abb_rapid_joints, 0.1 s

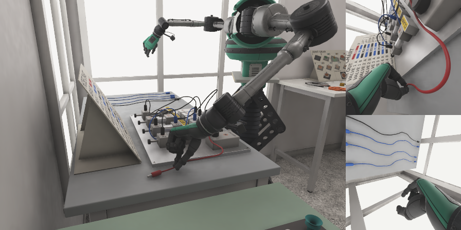R joints 102 55 -99 93 67 -67 -33, 591 -330 265, 31 -69 -65, 53 69 -48, 15, tips 15 26 124, 15 68 125, 6 44 74, -10 40 66, -21 39 59. L joints 93 118 -129 88 -23 31 42, 242 632 24, 35 36 -86, -70 71 1, 0, tips 15 -37 125, 17 -49 125, 6 -45 66, -10 -43 58, -21 -41 53. Torso joints 352. Base. Camera 141 1215 365, 18 -93 -31, -98 -19 0
T_ROB_R: MoveAbsJ [102.3,55.3,-99.4,92.9,66.6,-67.2,-32.5], vmax, fine, tool0;
T_ROB_R: g_MoveTo 14.5;
T_ROB_R: Set_thumb [15.1,26.2,124.5];
T_ROB_R: Set_index [15.3,67.6,125.4];
T_ROB_R: Set_middle [6.2,43.8,74.4];
T_ROB_R: Set_ring [-9.8,39.9,65.8];
T_ROB_R: Set_little [-21.2,38.9,59.2];
T_ROB_L: MoveAbsJ [93.1,118.3,-129.3,88.2,-23.5,31.1,41.5], vmax, fine, tool0;
T_ROB_L: g_MoveTo 0.0;
T_ROB_L: Set_thumb [15.1,-37.4,124.8];
T_ROB_L: Set_index [16.9,-49.3,124.9];
T_ROB_L: Set_middle [6.5,-44.6,65.5];
T_ROB_L: Set_ring [-10.1,-42.5,58.2];
T_ROB_L: Set_little [-21.4,-41.3,52.8];
Set_torso [351.9];
Set_base [0.0,0.0,0.0];

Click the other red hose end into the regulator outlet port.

T_ROB_R: g_MoveTo 14.7;
T_ROB_R: Set_thumb [14.7,25.7,124.1];
T_ROB_R: Set_index [14.9,67.4,125.3];
T_ROB_R: Set_middle [6.1,43.9,74.6];
T_ROB_R: Set_ring [-9.9,40.0,65.8];
T_ROB_R: Set_little [-20.9,38.9,59.2];
T_ROB_L: Set_thumb [15.1,-43.4,122.8];
T_ROB_L: Set_index [17.9,-44.3,122.9];
T_ROB_L: Set_middle [6.5,-43.6,66.5];
T_ROB_L: Set_ring [-10.2,-41.5,59.2];
T_ROB_L: Set_little [-20.4,-40.3,53.8];
